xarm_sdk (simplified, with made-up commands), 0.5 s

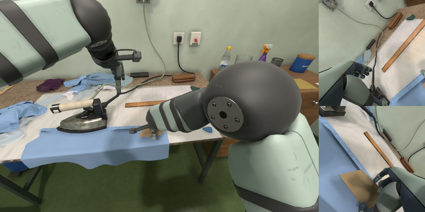R 540 -30 893, 0 0 -100, 100 -3 0, 34, tips 13 8 93, 13 72 93, 5 37 54, -8 35 49. L 558 75 1137, 0 0 -100, -100 0 0, 81, tips 13 10 103, 18 -89 104, 3 -89 105, -11 -90 102. Camera 139 -10 1365, 77 -10 -62, -12 -99 0
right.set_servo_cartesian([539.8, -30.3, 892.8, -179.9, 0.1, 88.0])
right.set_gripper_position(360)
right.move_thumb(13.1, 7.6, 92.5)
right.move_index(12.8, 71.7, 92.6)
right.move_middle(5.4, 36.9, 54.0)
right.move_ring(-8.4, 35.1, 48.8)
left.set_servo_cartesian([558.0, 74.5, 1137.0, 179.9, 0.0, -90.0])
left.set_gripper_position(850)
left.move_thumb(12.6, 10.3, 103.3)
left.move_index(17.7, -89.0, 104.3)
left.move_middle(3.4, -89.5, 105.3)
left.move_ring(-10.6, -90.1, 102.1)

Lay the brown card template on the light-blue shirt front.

right.set_servo_cartesian([538.6, -23.7, 859.3, -179.7, 0.1, 83.8])
right.set_gripper_position(201)
right.move_thumb(13.1, 12.9, 91.9)
right.move_index(13.5, 65.4, 91.9)
right.move_middle(5.4, 36.9, 53.9)
right.move_ring(-8.3, 35.2, 48.8)
left.set_servo_cartesian([558.4, 74.0, 1136.8, 179.8, 0.1, -90.0])
